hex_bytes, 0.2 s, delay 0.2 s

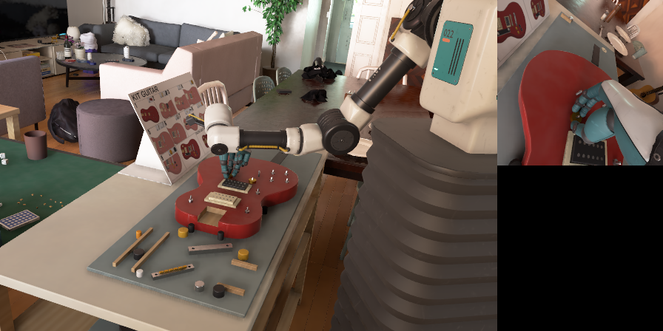R -12 536 1170, -1 100 0, 49 0 87, 13, tips 14 32 124, 25 61 125, 6 61 125, -10 43 56, -22 42 51. Base. Camera 604, 3 40 92, 100 -9 0

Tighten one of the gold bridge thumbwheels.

8008008008028037D7FFF7E879B81981383C81280183580E800800800800800800800800800
